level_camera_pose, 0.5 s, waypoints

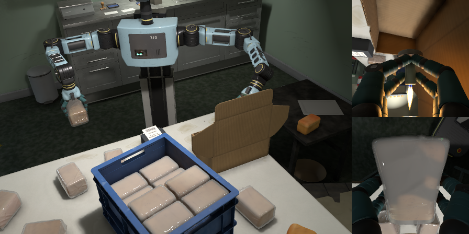R -550 872 1370, -4 100 8, 90 0 44, 74, tips 19 -43 131, 19 47 131, -19 47 131, -19 -46 131. L 245 857 1242, -53 68 -50, 68 0 -73, 0, tips 18 8 129, 19 -6 127, -19 -15 130, -19 15 131. Base. Camera 1064, -3 57 82, 100 6 0
R363718593496600508590500544074t500500500i500500500m500500500r500500500 L561714561447568450568500427000t500500500i500500500m500500500r500500500 B500500500

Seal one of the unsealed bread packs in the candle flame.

R363718593496600508590500544059t500504500i500495500m500494500r500504500 L561714560t500499500i500501499m500512496r500489496 B500496499
